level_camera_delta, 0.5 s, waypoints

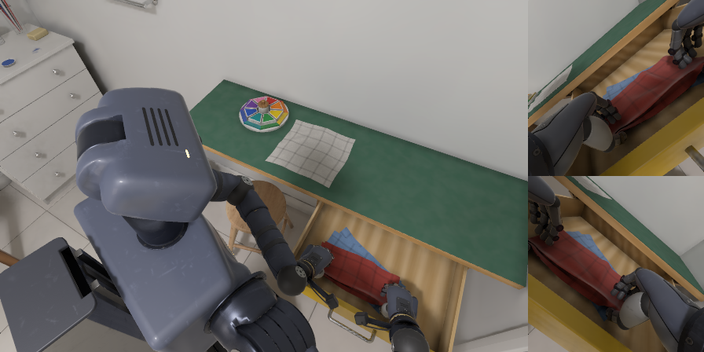R 302 893 212, 1 99 17, 39 -16 91, 24, tips 15 27 124, 21 66 125, 4 67 125, -13 67 122, -28 69 109. L 138 894 309, 14 99 8, -61 15 -78, 24, tips 15 -27 125, 21 -66 125, 4 -66 126, -13 -66 122, -28 -69 109. Base. Camera 1643, -4 80 60, 100 5 0

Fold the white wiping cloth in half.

R503427517497500502501t500499500i500500500m500499501r500501500l500500500 L503426517497500502499t500500500i500500500m500500500r500500500l500500500 B500500500
